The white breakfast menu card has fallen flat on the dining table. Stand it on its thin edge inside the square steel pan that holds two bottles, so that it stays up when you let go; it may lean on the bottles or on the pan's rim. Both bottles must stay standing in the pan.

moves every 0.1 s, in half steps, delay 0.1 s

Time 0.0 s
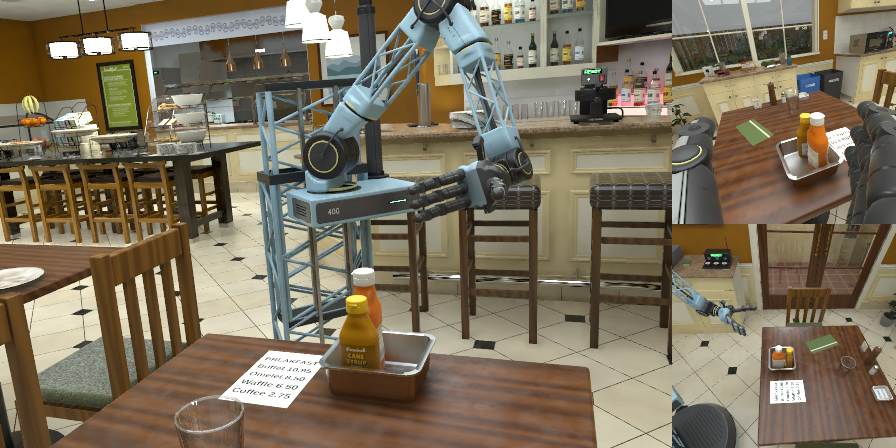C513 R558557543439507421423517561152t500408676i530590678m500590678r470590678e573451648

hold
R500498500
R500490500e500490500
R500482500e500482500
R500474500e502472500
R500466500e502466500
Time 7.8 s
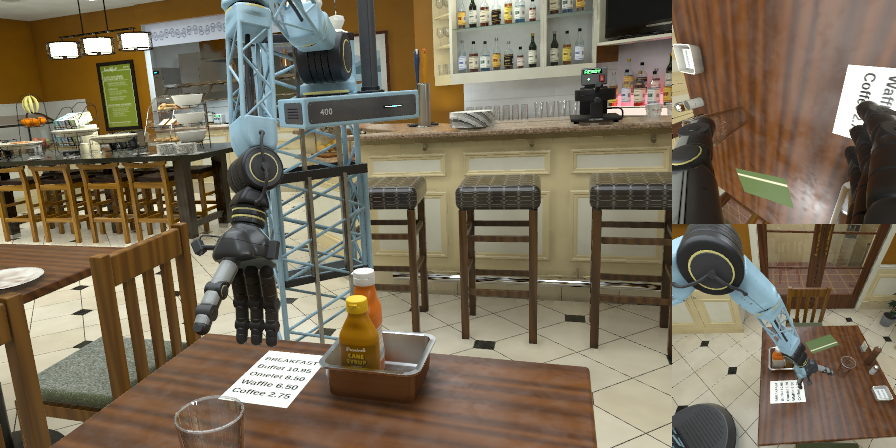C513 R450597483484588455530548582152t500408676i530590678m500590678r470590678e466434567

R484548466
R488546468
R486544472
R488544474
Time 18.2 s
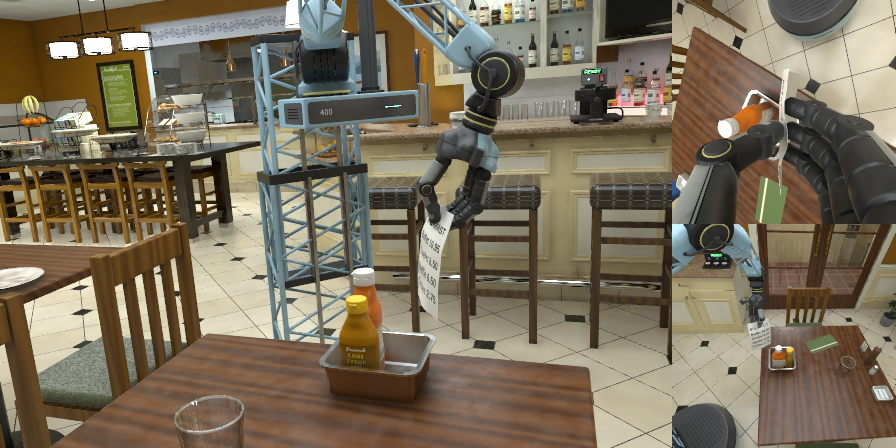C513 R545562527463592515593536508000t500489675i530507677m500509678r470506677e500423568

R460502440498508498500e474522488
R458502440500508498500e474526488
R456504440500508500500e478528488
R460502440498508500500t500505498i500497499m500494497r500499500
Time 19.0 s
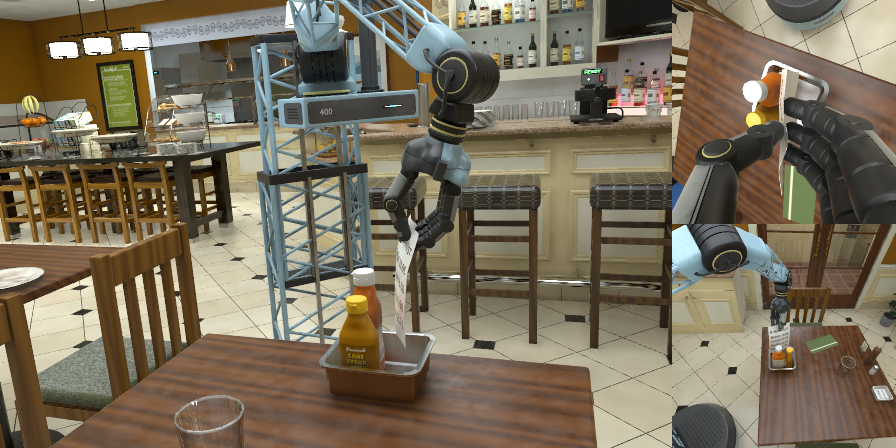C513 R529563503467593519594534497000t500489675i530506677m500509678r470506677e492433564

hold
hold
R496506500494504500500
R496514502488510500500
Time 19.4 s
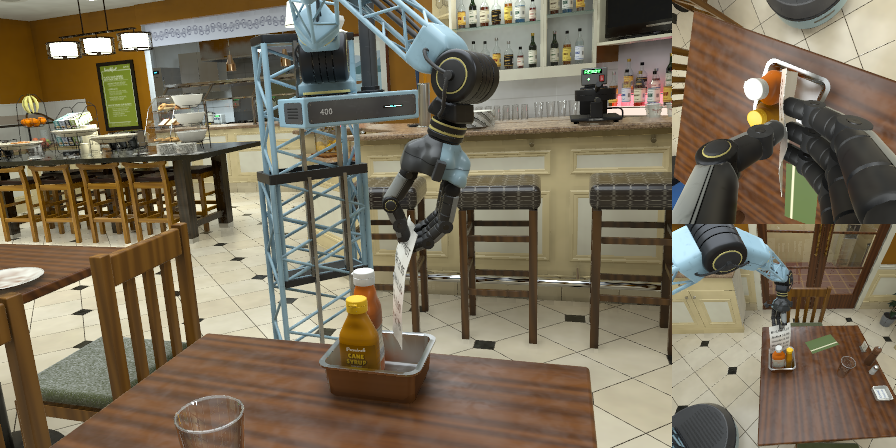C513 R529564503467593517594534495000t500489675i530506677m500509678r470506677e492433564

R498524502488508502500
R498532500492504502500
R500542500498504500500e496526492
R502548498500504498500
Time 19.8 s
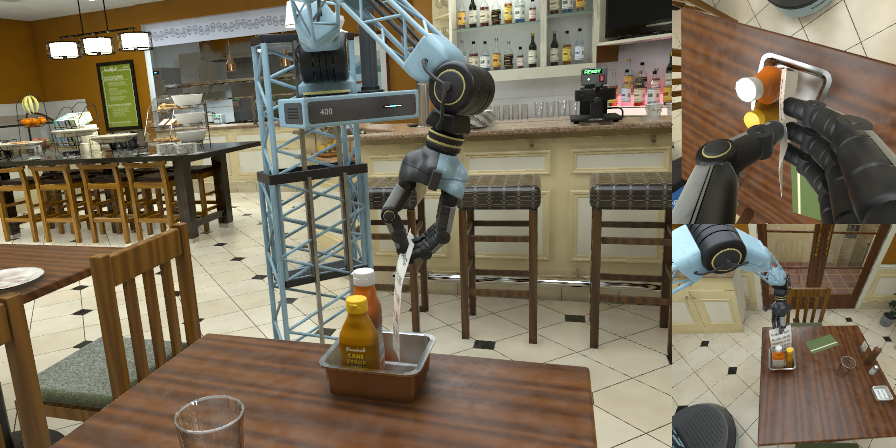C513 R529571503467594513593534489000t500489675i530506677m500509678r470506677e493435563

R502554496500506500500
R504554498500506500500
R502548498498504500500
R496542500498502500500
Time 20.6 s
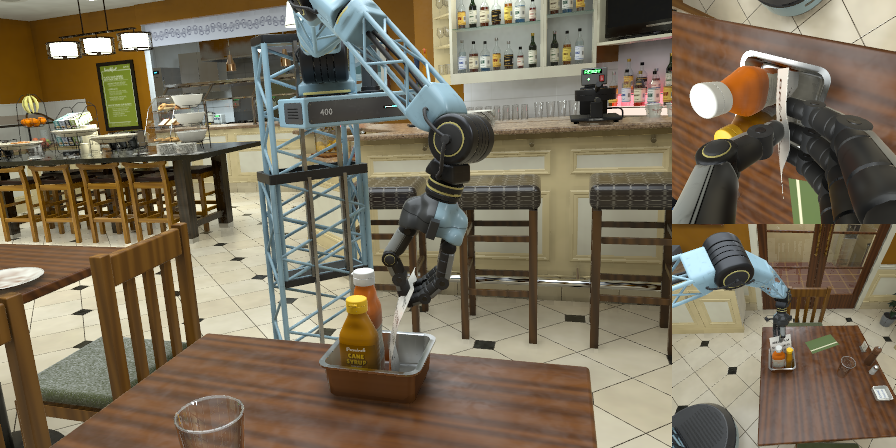C513 R527589502468593515592534483000t500489675i530506677m500509678r470506677e495447559

R484502500e482504500
hold
hold
R500500502
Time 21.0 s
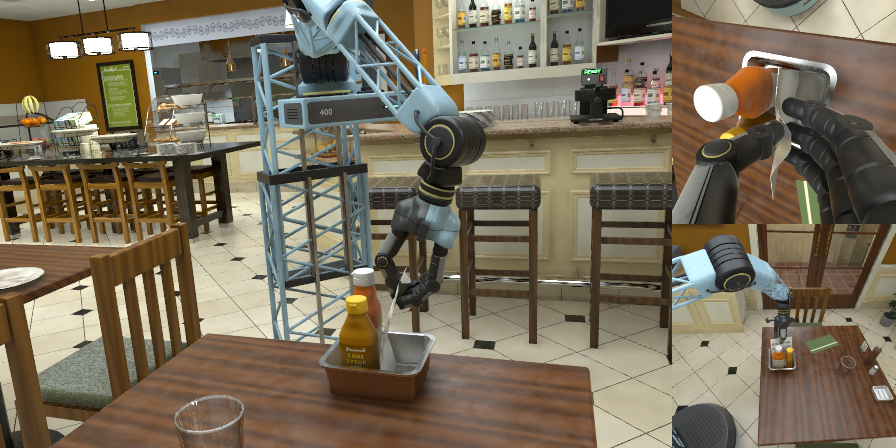C513 R525589502468594516592534480000t500489675i530506677m500509678r470505677e493448559

Rt500504499m500495499r500499500
Rt500501500i500499500m500498500
Rt500499500i500501500m500501500r500501500
hold
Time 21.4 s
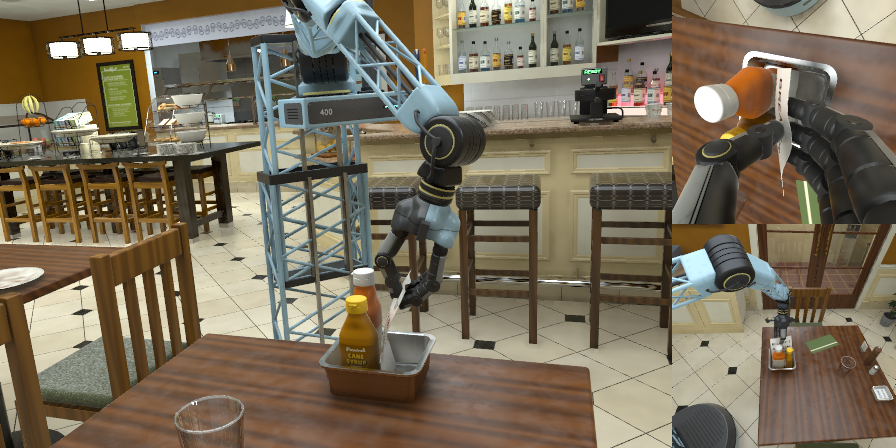C513 R525589502468594516592534480000t500488675i530507677m500509678r470506677e493448559

R500500500m500501499
Rt500499500i500501500m500501500r500501500
Rt500497500i500503500m500503500r500504500
Rt500493500i500508500m500506500r500510500
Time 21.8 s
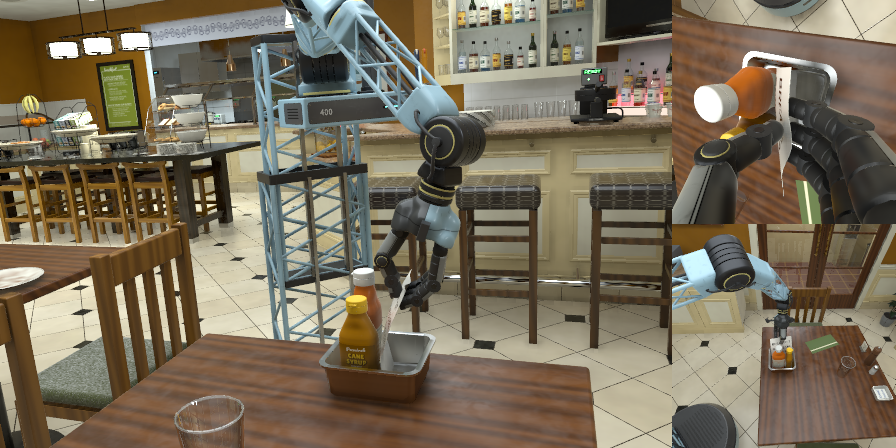C513 R525589502468594516592534480001t500487675i530508677m500511678r470508677e493448559

Rt500493500
Rt500496501i500506501r500506501
R498498500502500502500r500503501
R490490502502500512500t500496501i500505501m500504501r500505501
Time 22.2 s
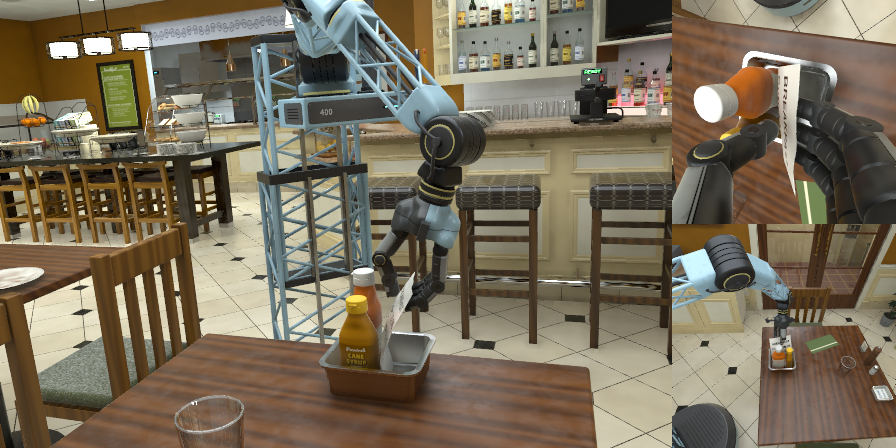C513 R525588502468593516592535480011t500481676i530516678m500516678r470516678e493448559

R484482504502498524500t500498500i500503500m500502500r500502500
R480476504504498530500t500495500i500506500m500505500r500505500
R480474504504498532500t500499500i500501500m500501500r500501500
R478476504504498532500t500496500i500504500m500504500r500504500
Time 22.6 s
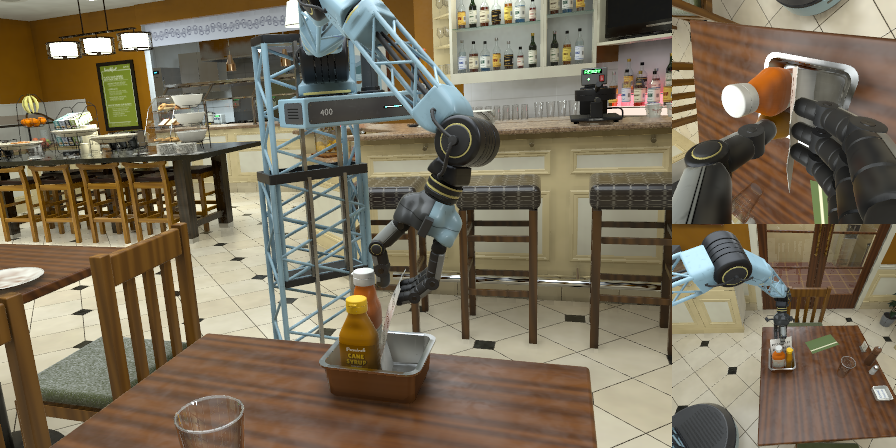C513 R520584503450585518583552482019t500478676i530520678m500520678r470520678e503448560

R480476504504498530500t500494500i500506500m500506500r500506500
R476482504504504520500t500490500i500509500m500510500r500509500
R470490506502512508500i500508500r500508500
R464494506500514502500
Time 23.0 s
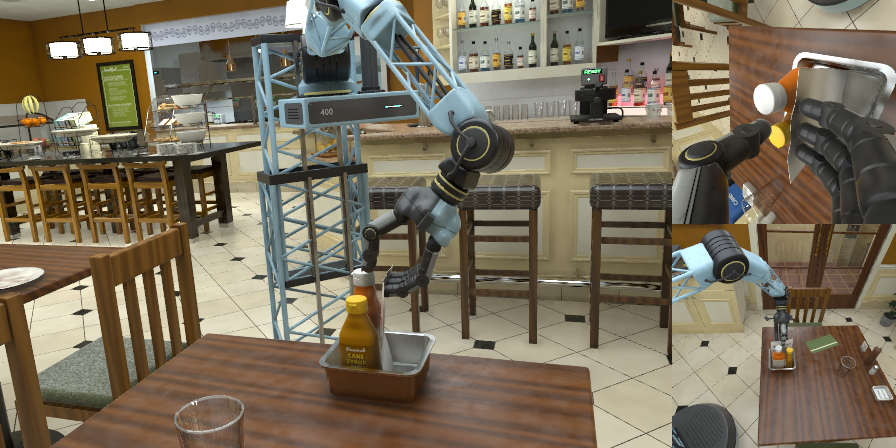C513 R515580504440577522574564480034t500470676i530528678m500528678r470528678e508449560

R466496506500514500500
R476498504m500501500
R486500502
R496500500
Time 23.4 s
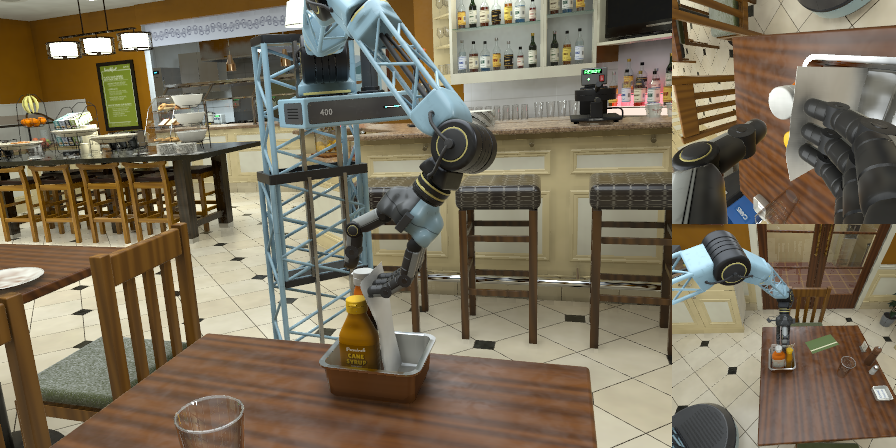C513 R509579505441577525573564476039t500468676i530530678m500530678r470530678e504448560

R504498500e498504498
R520500498e506510498
R530500496
R524500498
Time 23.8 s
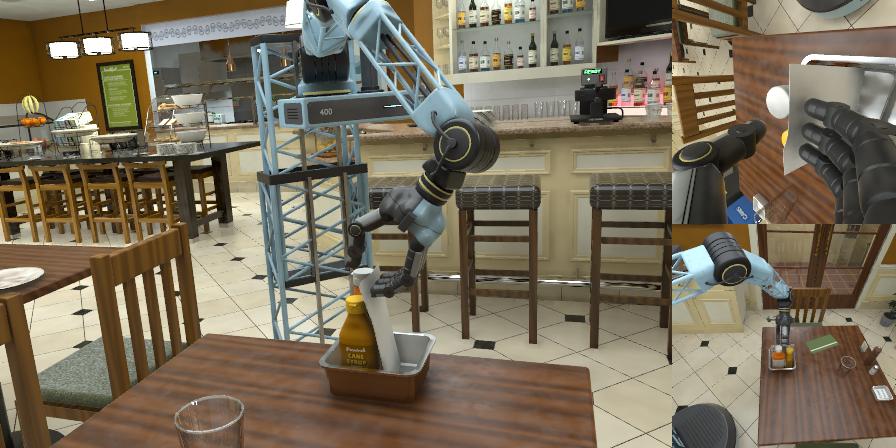C513 R513579505441577525573564476039t500468676i530530678m500530678r470530678e506450559

hold
hold
hold
R504454500496500494500t500498500i500501500m500501500r500501500
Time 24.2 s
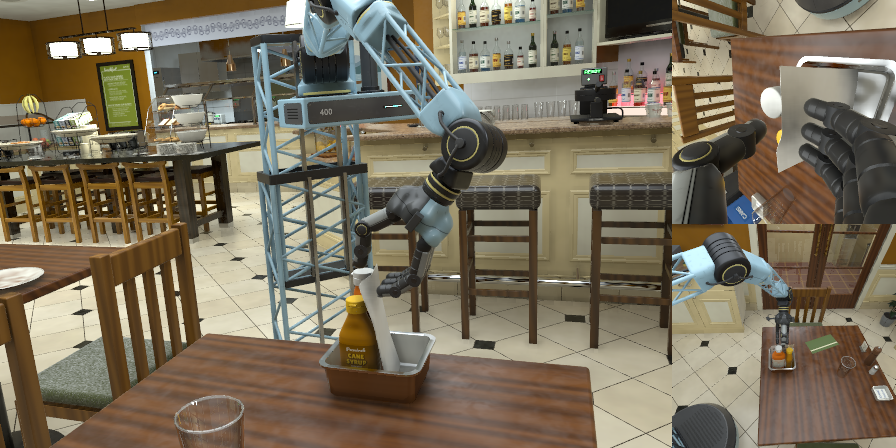C513 R514579505441577525573564476039t500468676i530530678m500530678r470530678e506450559

R508408500494500486500t500495500i500505500m500505500r500505500
R508384500494502482500t500492500i500508500m500508500r500508500e452400528
R506390500496502482500t500489500i500511500m500511500r500511500e450410530
R508392498496500482500e454412536
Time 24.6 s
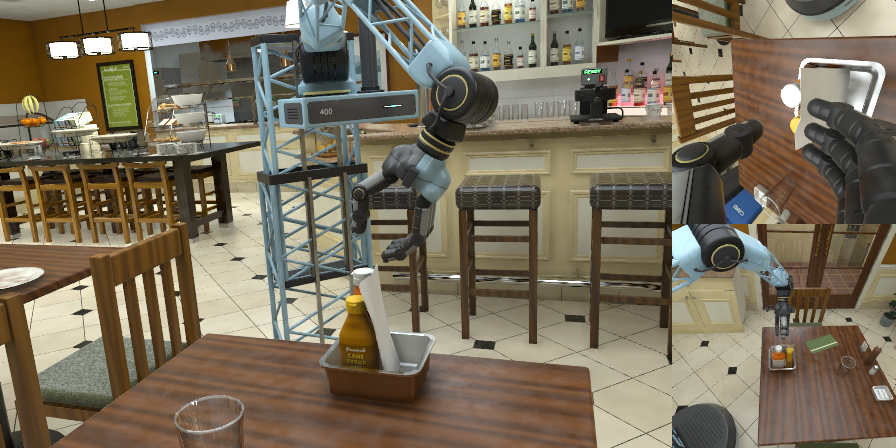C513 R516558505450584522580554473053t500461676i530537678m500537678r470537678e498430565

R508398500496500484500e460422536
R504436502496502490500
R500480498
hold
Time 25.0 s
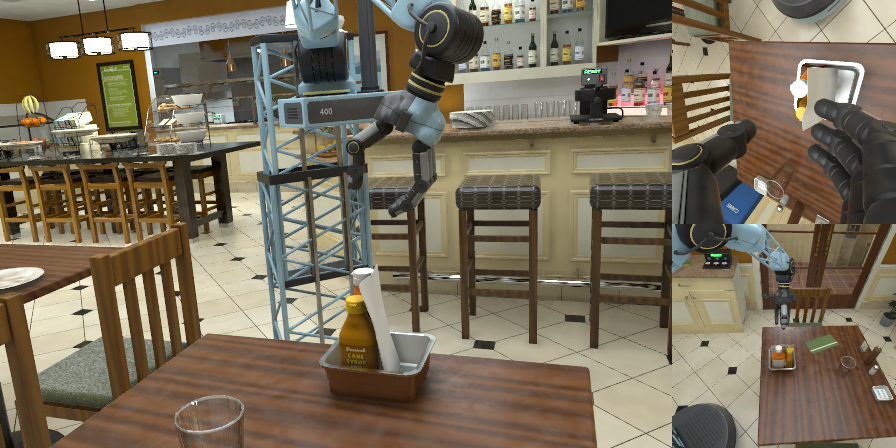C513 R517544505457588519584547471063t500456676i530542678m500542678r470542678e492418570

R502502500502500500500
hold
hold
hold
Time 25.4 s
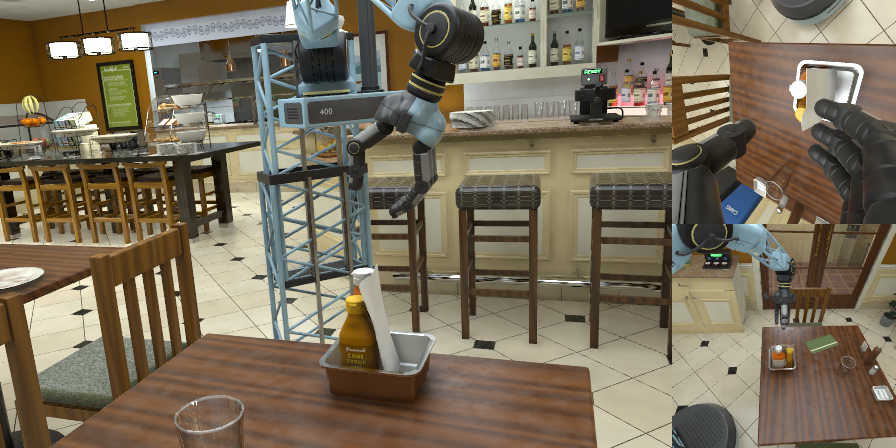C513 R517544505457588520584547472063t500456676i530542678m500542678r470542678e492419570

hold
hold
hold
R500500500
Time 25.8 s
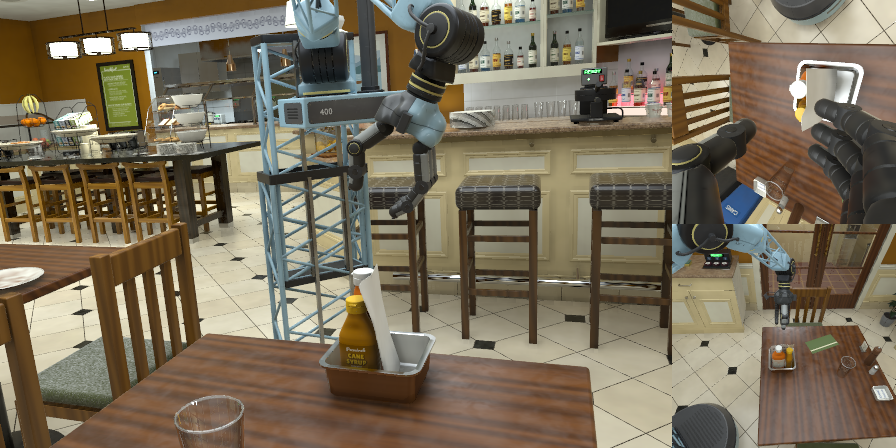C513 R517544505457588520584547472063t500456676i530542678m500542678r470542678e492419570

hold
hold
hold
hold
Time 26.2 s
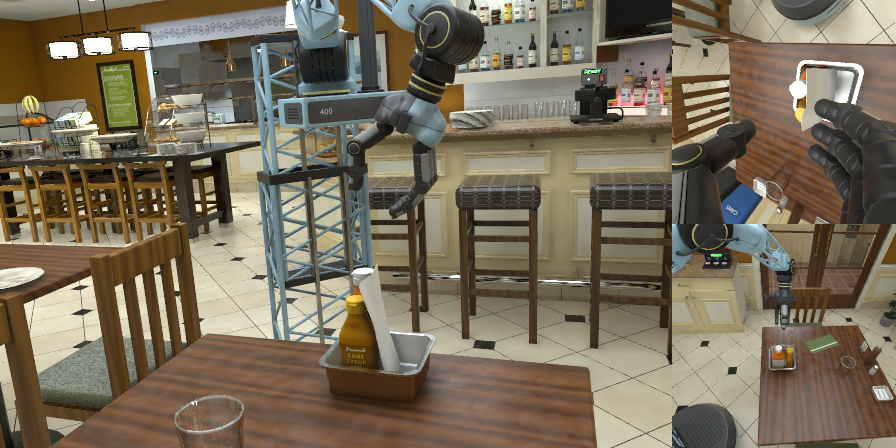C513 R517544505457588520584547472063t500456676i530542678m500542678r470542678e492419570

done
